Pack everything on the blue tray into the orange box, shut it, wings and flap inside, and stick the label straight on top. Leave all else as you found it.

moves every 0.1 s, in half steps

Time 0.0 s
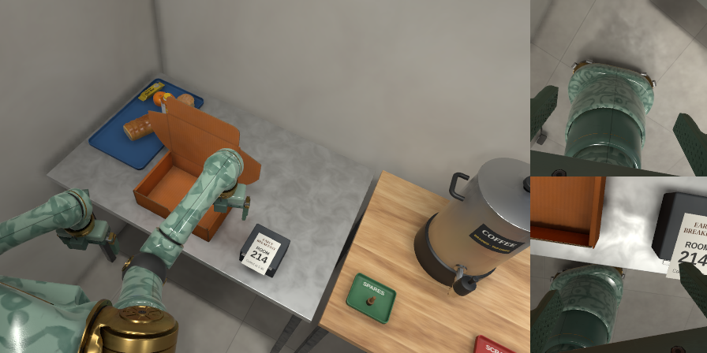C555 R496734380499600500600501491110e458707326 L413754360500600501600500491110e348714329

hold
L500500498
L503500495499504496500
L507502491499508492500e495510485
R500498498 L510504488500514486500e495518470
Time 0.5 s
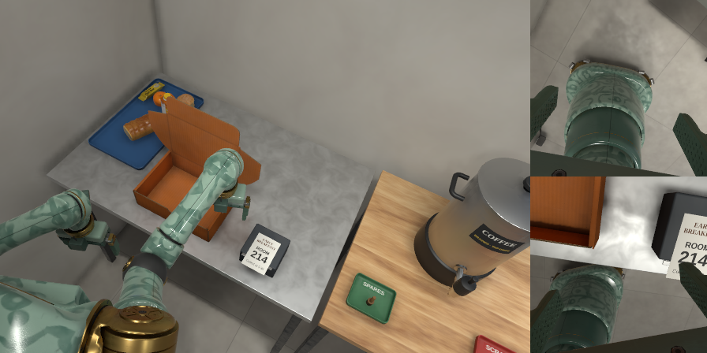C555 R496734380499600499600501491110e458707326 L413754359503600500599497489110e348715328

L513504483500518480500e491522459
L513504483504522477500e487524451
L510504486510524474500e486526442
L506502489514526473500e482526432
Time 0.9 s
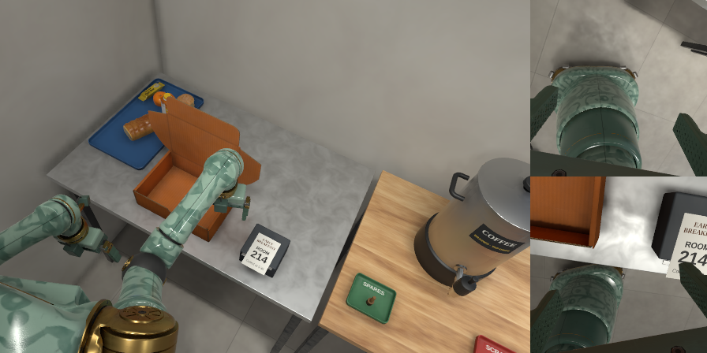C555 R496734380499600500600501491110e458707326 L416755356520598502594481472110e346720317

L499500494520528474500e483524426
L488498502528528477500e482522420
L475496508533526480500e479518416
L464496512538524487500e479510416
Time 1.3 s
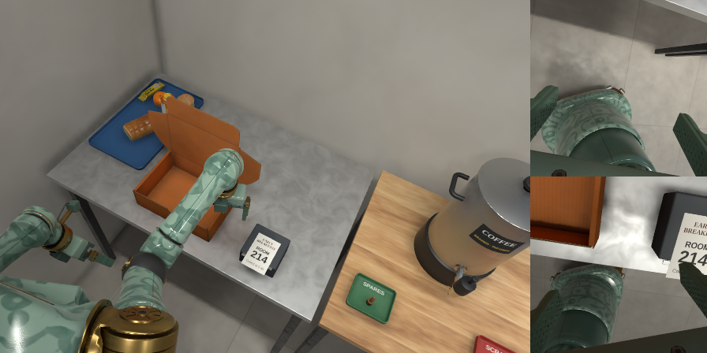C555 R496734380499600499600501491110e458707326 L413755356538591514582473449110e342724300

L452496516542522497500e481504416
L446494518543520503500e482500422
L442492514542520509500e483498428
L439492513539516514500e487494435
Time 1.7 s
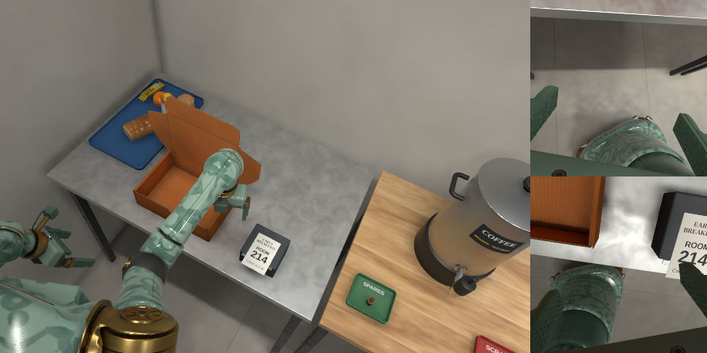C555 R496734380499600499600501491110e458707326 L402753360541584535572494431110e338725283

L445492510533514515500e488492445
L455492508525512514500e492492457
L464494504519508513500e494494468
L480496501512504508500e497496480
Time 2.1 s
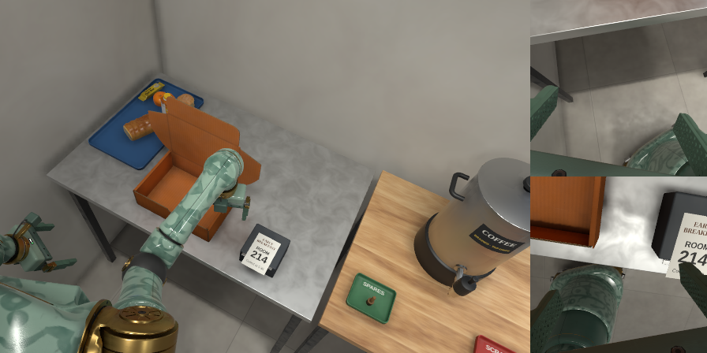C555 R496734380499600500600501491110e458707326 L391752361536580548565516426110e336723273

L492498501
hold
hold
hold
B501500497
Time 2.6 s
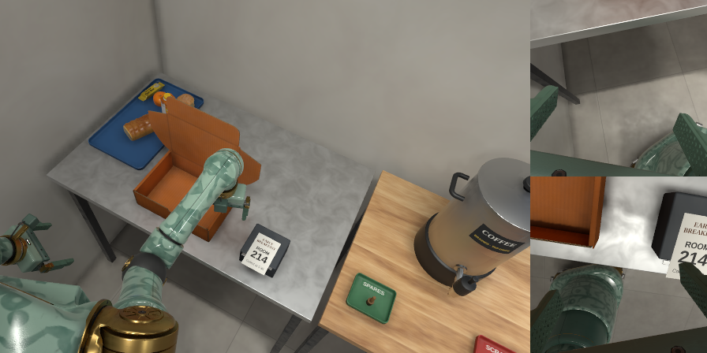C555 R496734380499600500600501491110e458707326 L390752361535579550565518426110e336723272

B505501492
B509502485
B512502478
B515503471
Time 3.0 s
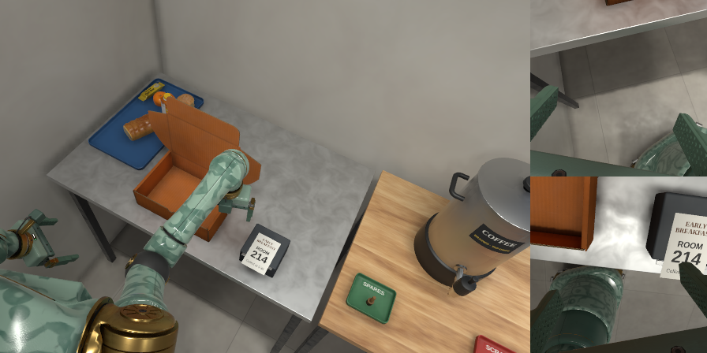C555 R500734380499600500599501487110e460707327 L394752366537579548561518423110e336723279

B519503465
B523504459
B525504455
B527504450
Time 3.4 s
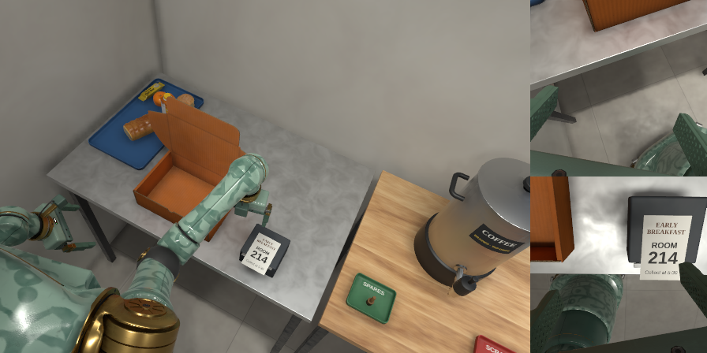C555 R512734378499600500597501475110e466707330 L404752377543579543552518416110e336723298

B529504447
B531505444
B532505441
B533505440
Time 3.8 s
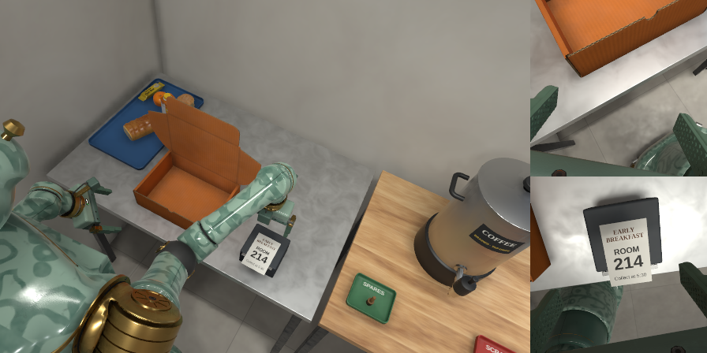C555 R528734373499600500591501459110e475707334 L422752390550579535536518409110e341723324

B534505439
B533505440
B532505440
B531504443
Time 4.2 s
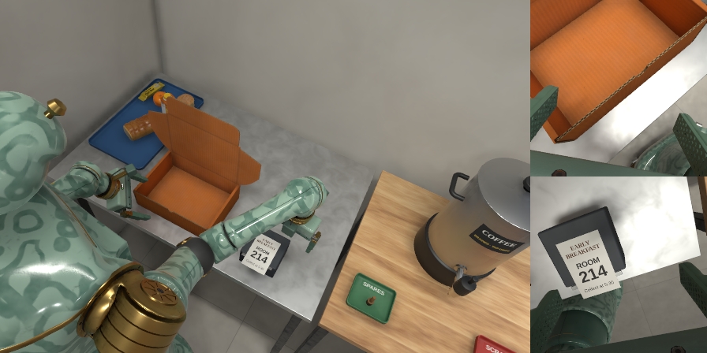C555 R544734364499600500582501443110e485707336 L443752401555579525519518403110e352723351

B530504445
B529504448
B526504453
B523504458
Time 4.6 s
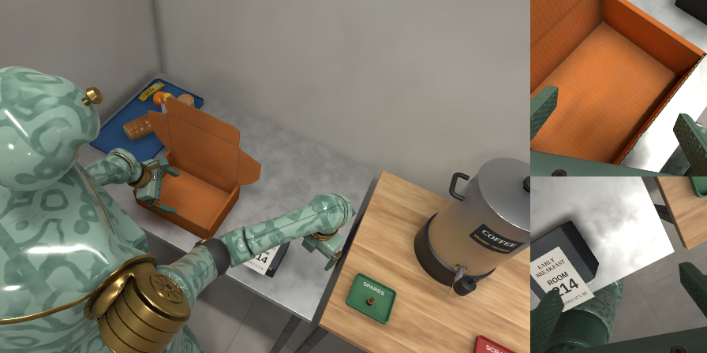C555 R557734355499600500572501430110e494707336 L463752407559579516503518402110e365723372

B520504463
B517503469
B513502475
B510502482
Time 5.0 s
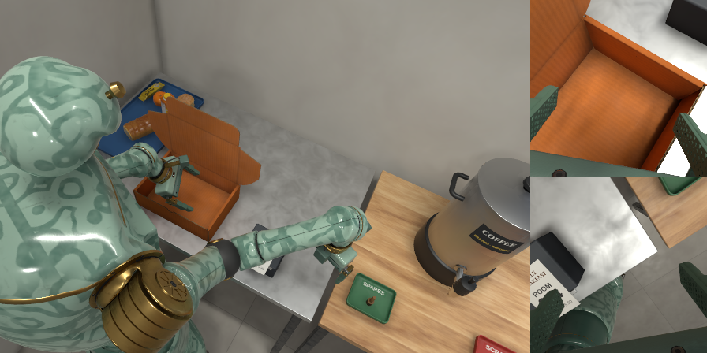C555 R564734348499600500565501424110e499707336 L476752409560579510494518402110e374723384

B506502489
hold
hold
hold
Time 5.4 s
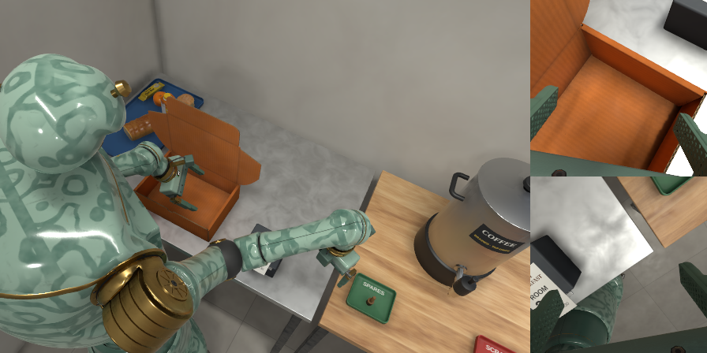C555 R565734346499600500563501422110e500707336 L478752410560579509492518402110e376723386

hold
hold
hold
hold
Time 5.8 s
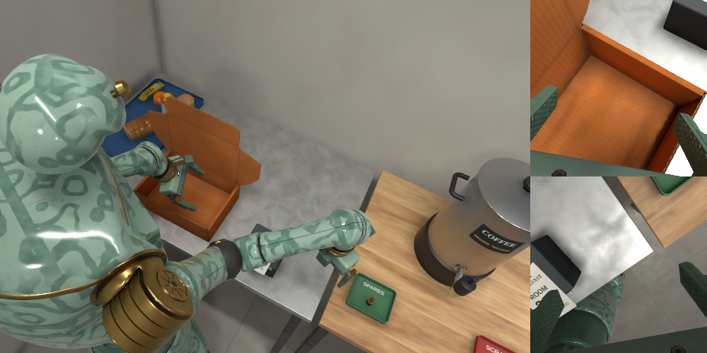C555 R565734346499600500563501422110e500707336 L478752409560579509492518402110e376723386

L483502509495490505500
L465506520489478508500
L456510526488474510500
L450510529488472512500
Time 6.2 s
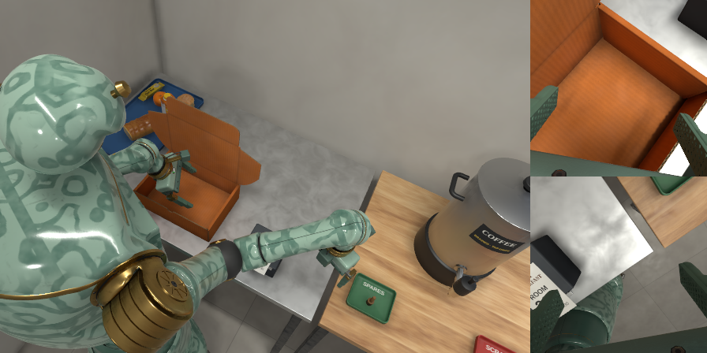C555 R565734346499600500563501422110e500707336 L472753413555583511504511401110e374722384

L449508533488472512500
L448510538488472512496
L441510545488470512500
L434510550486470513500
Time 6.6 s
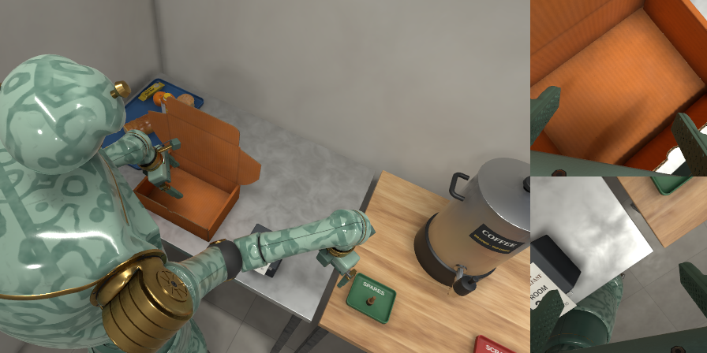C555 R565734346499600500563501422110e500707336 L459755421544588514525503403106e372721381

L427510559486472515500e489496506
L426508566488474514497e488496514
L425508572490474512500e484494525
L426508576492478510500e480492534
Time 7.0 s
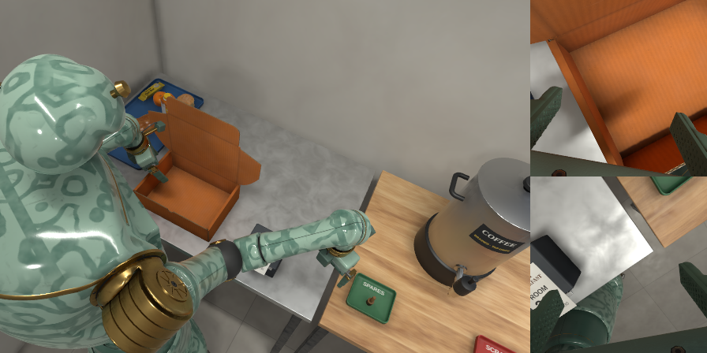C555 R565734346499600500563501422110e500707335 L443757435533593513545496411103e368720384

L430508577493482509500e480490538
L433506579495484507497e481488540
L435506580497488507500e481488542
L437506582499490504500e485488543
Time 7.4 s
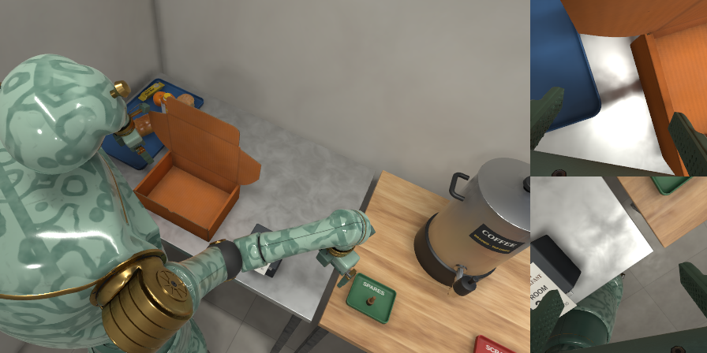C555 R565734346499600500563501422110e500707336 L428759452527596512555495417100e364718393

L440506586501492504500e487486543
L444508585503492504500e493486542
L448510588504494501500e499490543
L454512585504496499500e505492542
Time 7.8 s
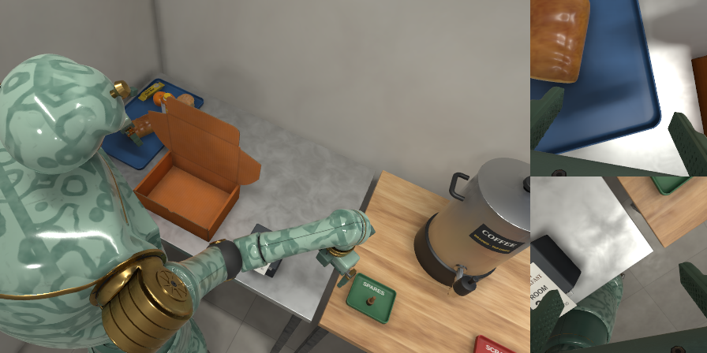C555 R565734346499600500563501422110e500707336 L415761471524596514560496420100e362715403

L466514575504494499500
L476514561506494501500
L484514547508496501500
L490512536506496499500
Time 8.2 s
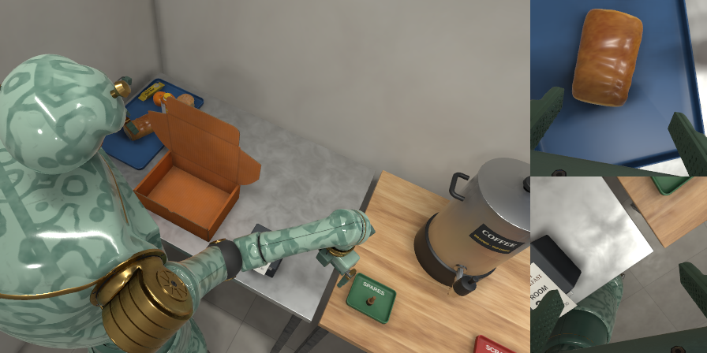C555 R565734346499600500563501422110e500707336 L408764486524595518563499422100e364714410

L496508521
hold
hold
hold
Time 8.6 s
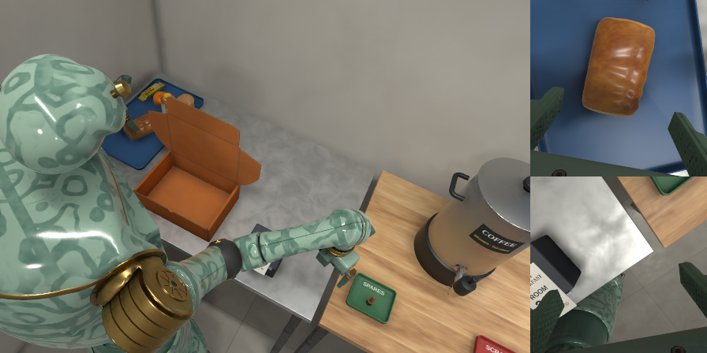C555 R565734346499600500563501422110e500707336 L408765488524595519563499423100e365714411

hold
L508510509
L518524519500500500497
L527536528
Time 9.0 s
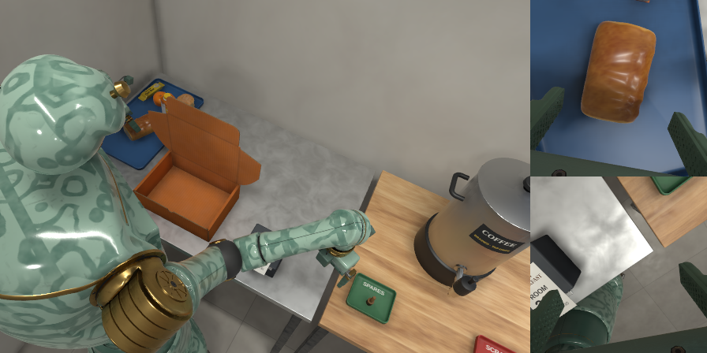C555 R565734346499600500563501422110e500707336 L410768490524595519563499423097e367714413

L531546529502502502497
L526548524
L519548515500500500497
L512540508
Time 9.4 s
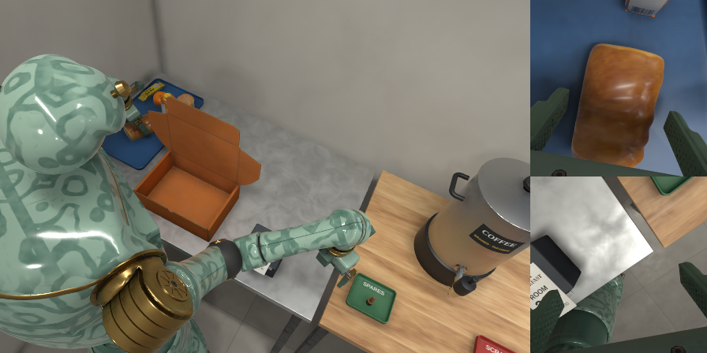C555 R565734346499600500563501422110e500707336 L415778496524595519563500422091e376715419

L507528505502500500497
L502514502
L500506500500500500497
L500502500
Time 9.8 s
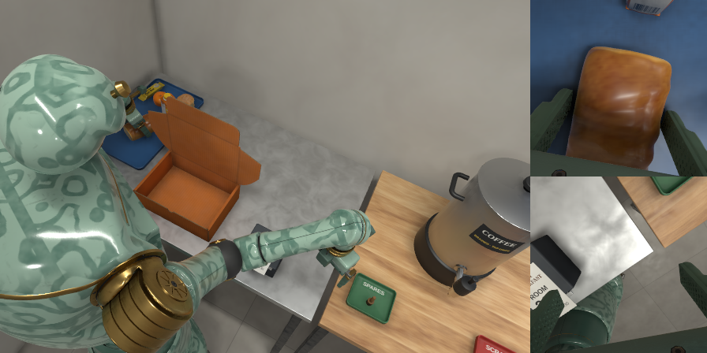C555 R565734346499600500563501422110e500707336 L416783497524595519563500422085e378715420

L500500500500500500497
hold
L500498500500500500497
hold
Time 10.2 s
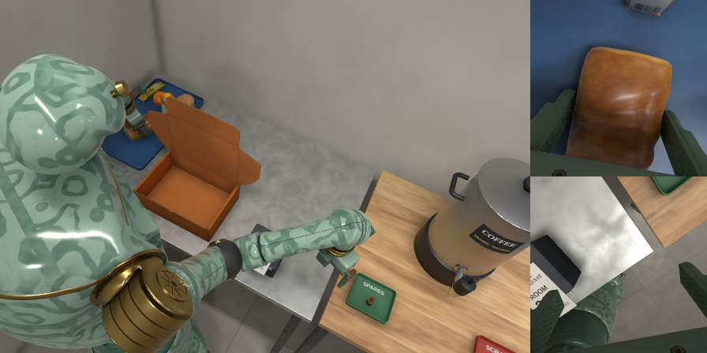C555 R565734346499600500563501422110e500707336 L416783497524595519563500422079e378715420

L500498500500500500497
hold
L500500498500500500497
hold
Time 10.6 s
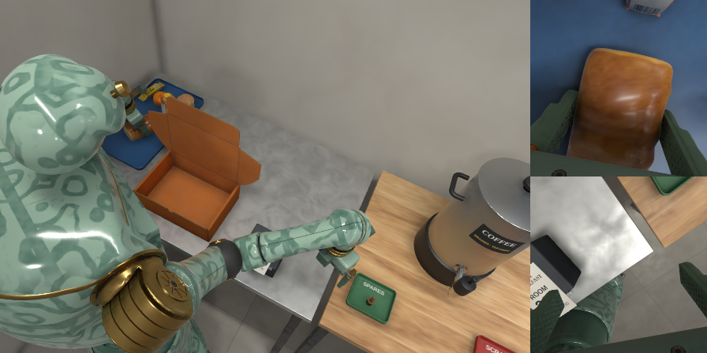C555 R565734346499600500563501422110e500707336 L416783497524595519563500422074e378715420

L500500498500500500497
hold
L500500500
L500496500500500500497
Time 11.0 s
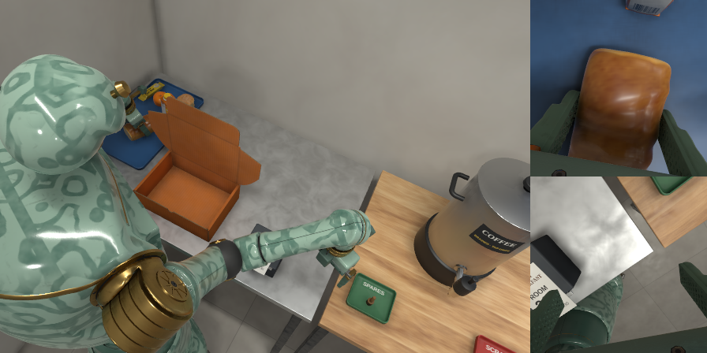C555 R565734346499600500563501422110e500707336 L416783497524595519563500422071e378715420

L500474500
L500448498e489500494
L496430489500500498497
L494424475499502496500
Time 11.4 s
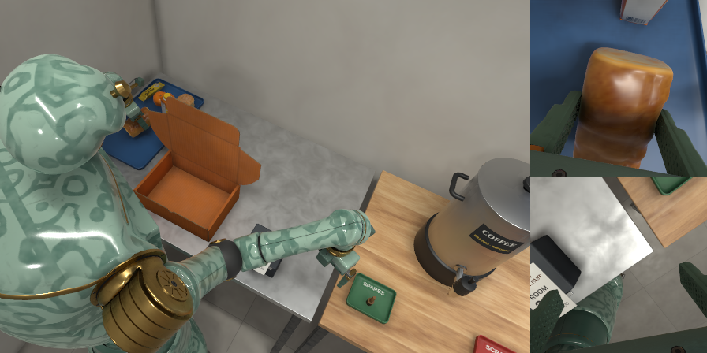C555 R565734346499600500563501422110e500707336 L416771495525595519563499422068e375715418

L488438443497504494500
L483454414494508491500
L484460397496512489497
L492460394496518490508e446496426
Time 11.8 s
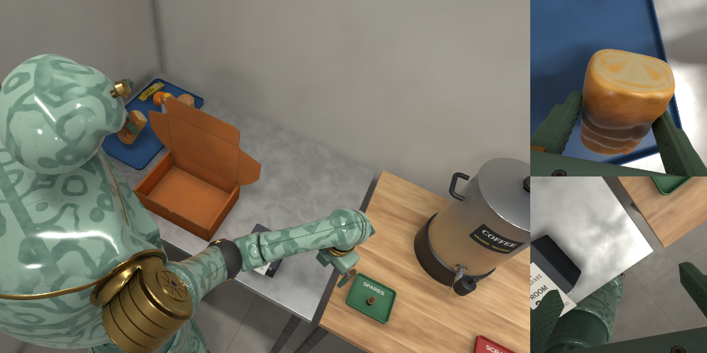C555 R565734346499600500563501422110e500707336 L413760476532593516557494418066e363715406

L501460392496524490500e454492433
L510462397499530492508e457486440
L522466403501534494508e466486455
L532470413501538494500e477488472
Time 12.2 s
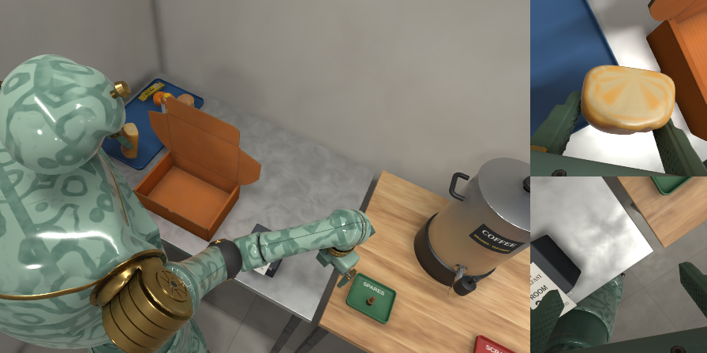C555 R565734346499600500563501422110e500707336 L417752454539592508536492407065e354712392

L538476428501538496500e488492488
L545484441502536500508e497496505
L561488445504542501500e510504525
L580490445507552503500e524510545
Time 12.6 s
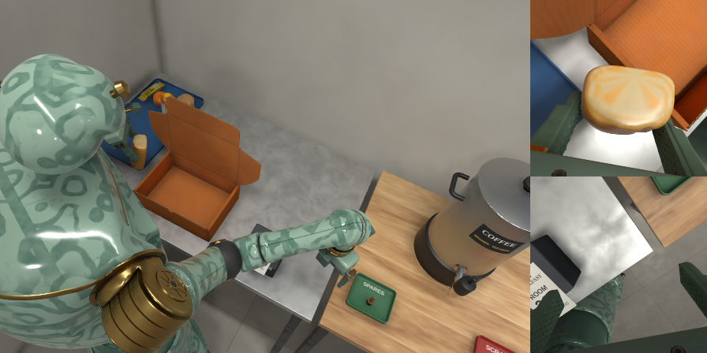C555 R565734346499600500563501422110e500707336 L429749441540592498506495400065e354712393

L593496451507554505500e544516563
L601504462507554505500e566520574
L599508473505550507500e581520571
L594510481505544507500e590518561
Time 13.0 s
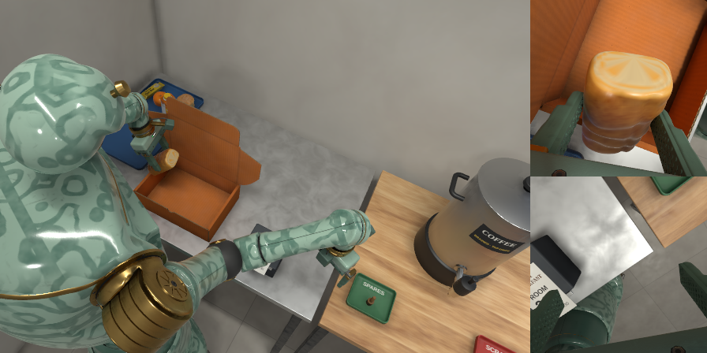C555 R565734346499600500563501422110e500707336 L450750434532594489467500406064e367716408

L575510489503532506500
L552506493503522504508
L526502497
L508500499500502500500
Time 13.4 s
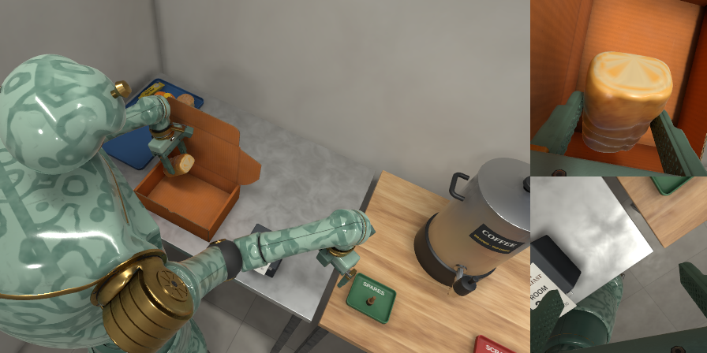C555 R565734346499600500563501422110e500707336 L460752433528595486455500411064e379718415

hold
hold
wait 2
L498520500
L498542500
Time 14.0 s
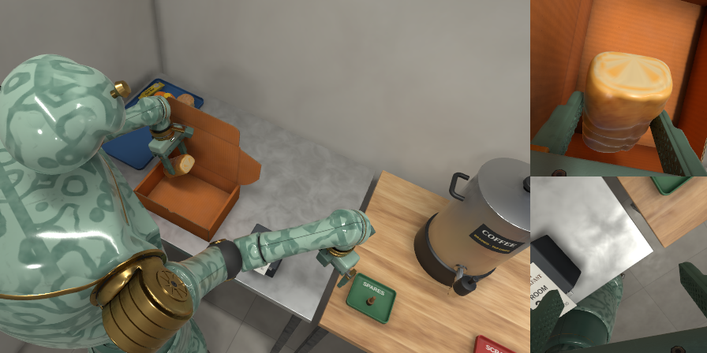C555 R565734346499600500563501422110e500707336 L460754433527595486455500411063e380718414

L500558498e504514467
L500566498e506514464
L500574498e505512469
L500572498e506510475
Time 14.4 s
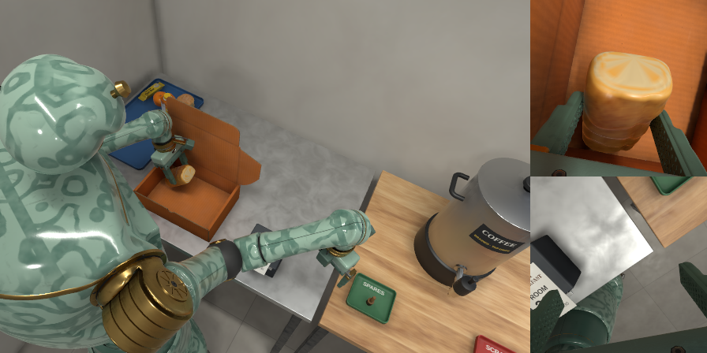C555 R565734346499600500563501422110e500707336 L460768433527595485455499411064e381721407

L500564498e507508481
L500554498e508506486
L498540500
L498528500500500500521
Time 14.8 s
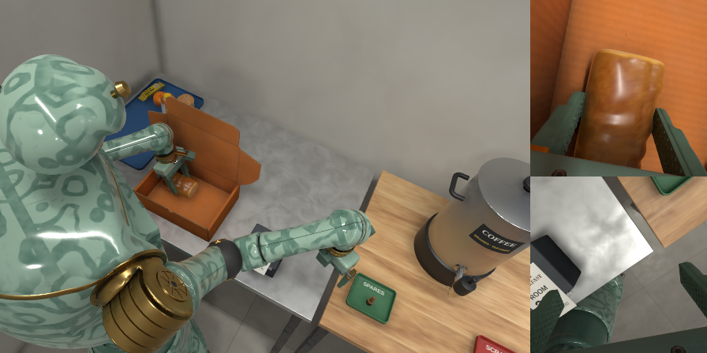C555 R565734346499600500563501422110e500707336 L460781433527595486455500411063e382722404

L500516500
hold
hold
hold
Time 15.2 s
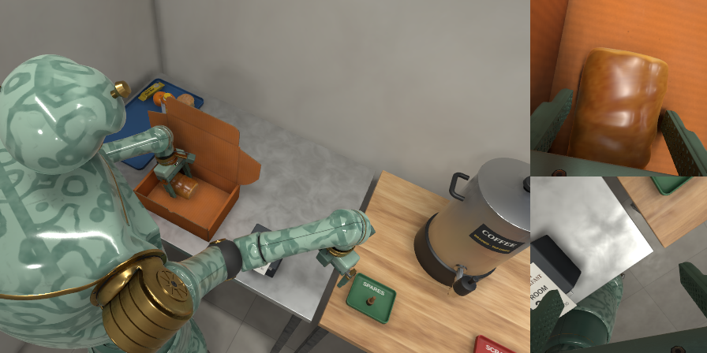C555 R565734346499600500563501422110e500707336 L460783433527595485454500411084e383722404

hold
hold
hold
hold
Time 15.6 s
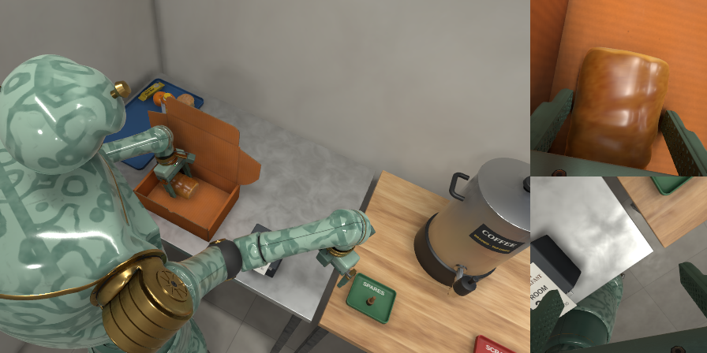C555 R565734346499600500563501422110e500707336 L460783433527595486454500411084e383722404

hold
hold
L500474498
L498444498
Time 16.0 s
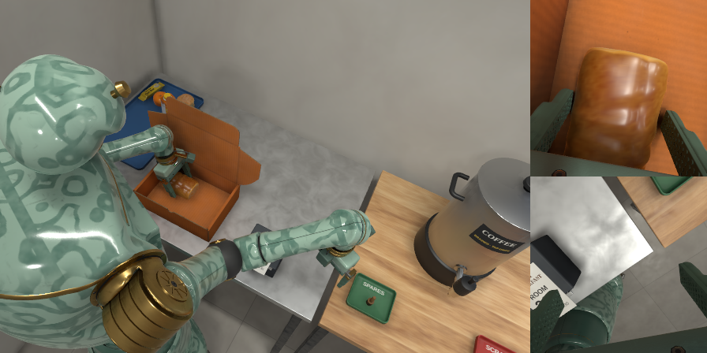C555 R565734346499600500563501422110e500707336 L460781433527595486455500411084e382722405

L492420499500496498500
L480410501497490494497e467490506
L453420508493476485500e434484481
L424442517492462477497e405476458
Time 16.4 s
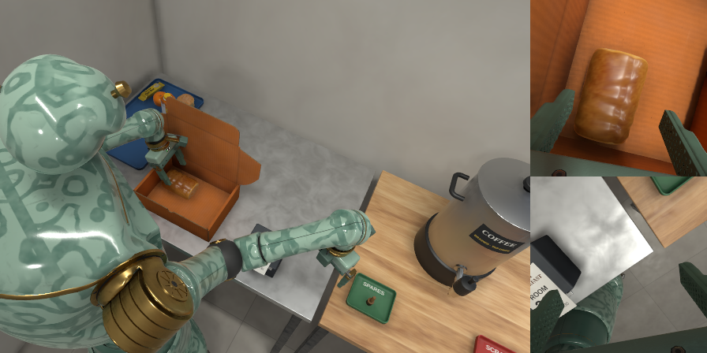C555 R565734346499600500563501422110e500707336 L455763434534593487463501407081e373719404

L412454530492454475500e403472442
L412462544492454475497e420472439
L421472560496456476500e446478445
L431482569499458480497e468486455
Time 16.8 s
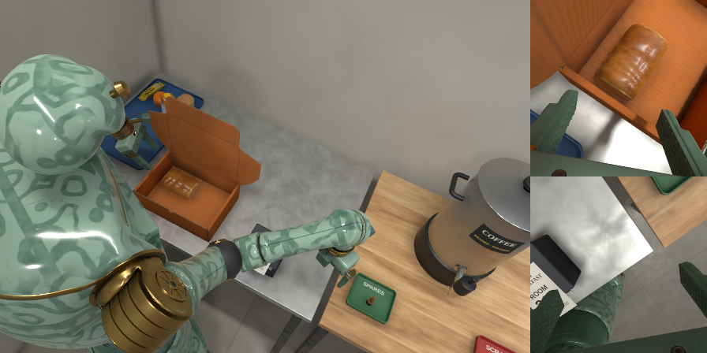C555 R565734346499600500563501422110e500707336 L436755443554584498496500400075e357714392

L447488566501466484500e487494470
L460494562502472486497e499500482
L465500577503468483500e512508490
L466506597507462481497e528516495
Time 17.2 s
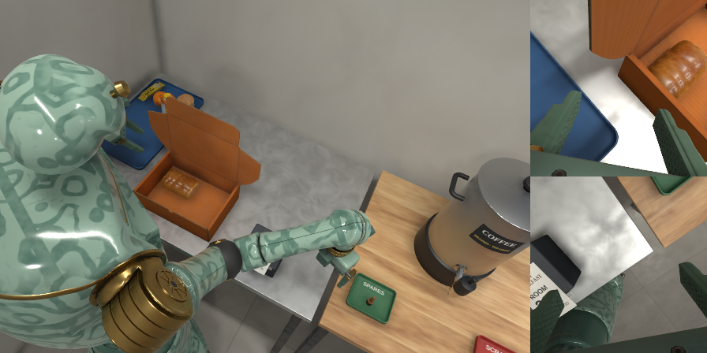C555 R565734346499600500563501422110e500707336 L426753458563577513521499402069e356714388

L475510610510460478500e543526503
L485516614514460477497e559532510
L500520616516458475500e574534516
L514524613518458473497e587532519
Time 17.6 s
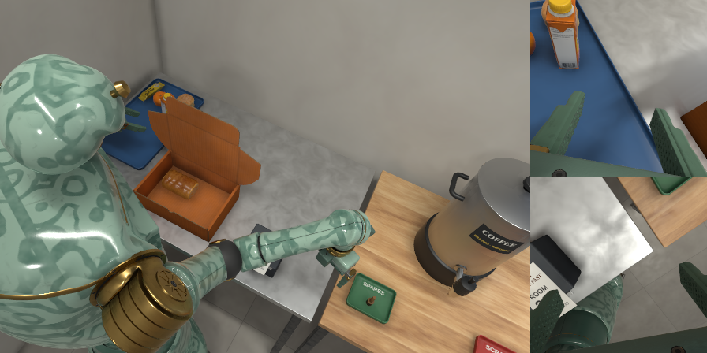C555 R565734346499600500563501422110e500707336 L422756483568562539549501413063e368720391

L526526605520460472500e595530522
L535526593522462474500
L535522573519468478500
L529516548511478484500
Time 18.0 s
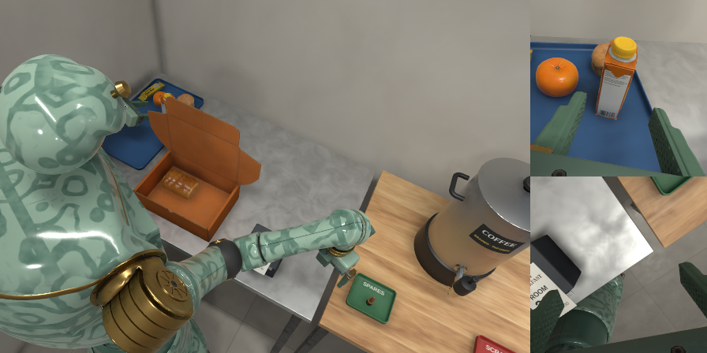C555 R565734346499600500563501422110e500707336 L428762503564542564570501429060e386724397

L516508522507488493500
hold
L500500500500498500500
hold
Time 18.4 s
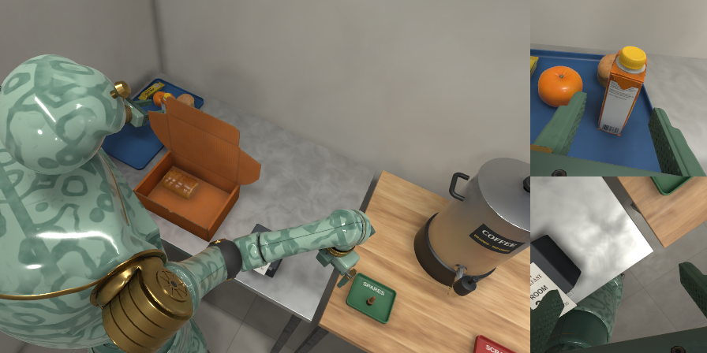C555 R565734346499600500563501422110e500707336 L430763506562538569574500433060e390725398

L504500501500500500497
L516504511
L531510525500500500497
L541518537
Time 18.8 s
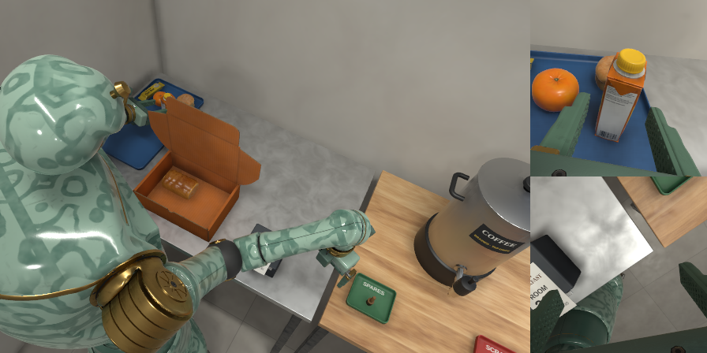C555 R565734346499600500563501422110e500707336 L434764509562537569574500433054e393724401

L542522543500500500497
L535520537
L523514526500500500497
L512508512
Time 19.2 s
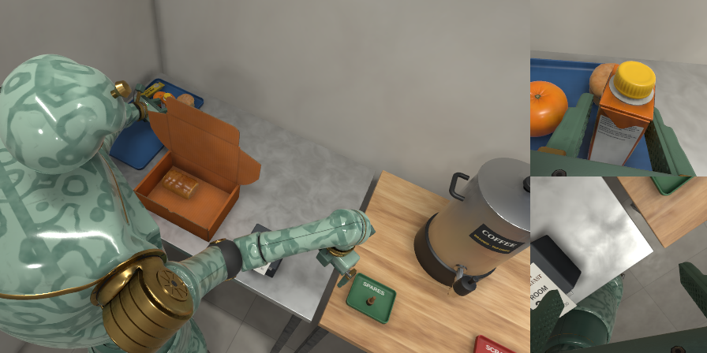C555 R565734346499600500563501422110e500707336 L441769517562537569574500433048e399721412

L505502505500500500497
hold
L498498500500500500497
hold
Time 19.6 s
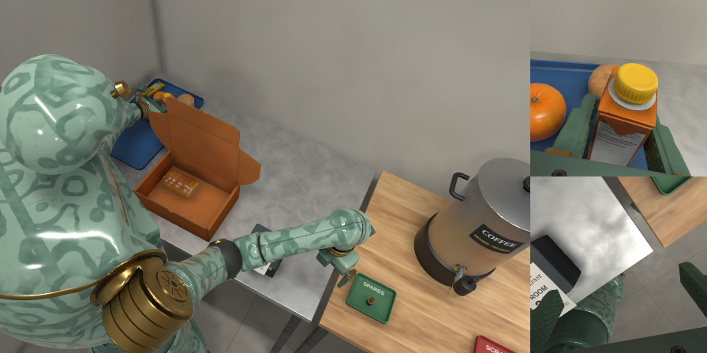C555 R565734346499600500563501422110e500707336 L442769518563537569574500433042e400721413

L500500498500498500497
hold
L500500500500500500497
hold
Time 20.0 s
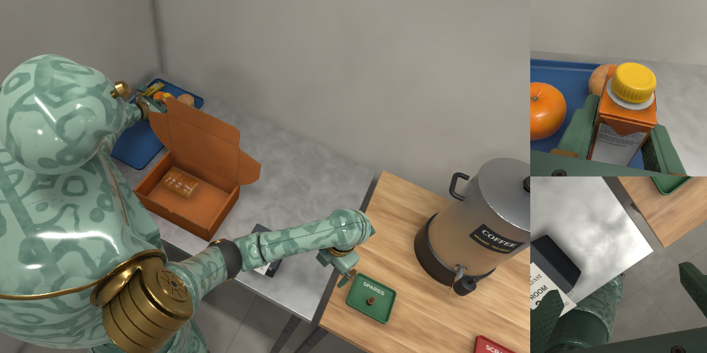C555 R565734346499600500563501422110e500707336 L442769518562537569574500433037e400721413

L500498500500500500497
hold
L500498500500500500497
L500494500
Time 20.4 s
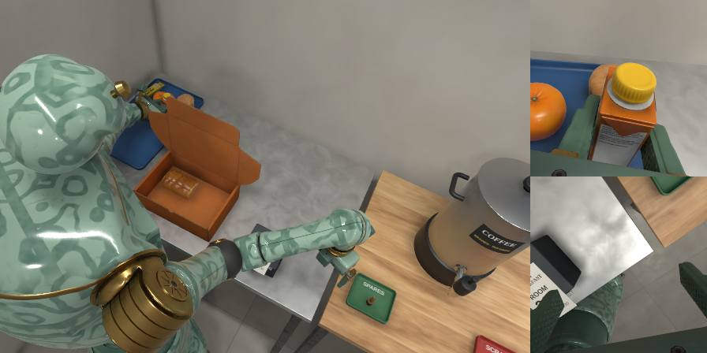C555 R565734346499600500563501422110e500707336 L442769518562537569574500433036e400721413

L500474500
L498450498e488506480
L488434488498500502500e480510469
L477430472498502502500
